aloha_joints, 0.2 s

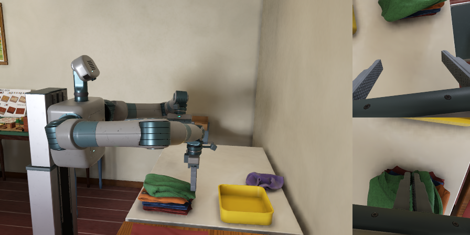R joints 100 22 -107 99 -83 76 75, 596 -64 864, 0 0 -100, 0 -100 0, 6. L joints 78 50 -58 123 101 -94 -16, 498 177 981, 0 -34 -94, -100 0 0, 127. Torso joints 624. Base. Camera 658 -1308 1472, -11 97 -22, 99 12 2
[1.360, 0.865, -1.021, 2.144, 1.765, -1.637, -0.284, 0.99, 1.749, 0.387, -1.860, 1.732, -1.446, 1.326, 1.303, 0.05, 0.624, 0.000, 0.000, 0.000]

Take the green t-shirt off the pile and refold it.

[1.360, 0.865, -1.021, 2.144, 1.765, -1.637, -0.284, 0.99, 1.750, 0.389, -1.860, 1.735, -1.446, 1.327, 1.304, 0.01, 0.624, 0.000, 0.000, 0.000]
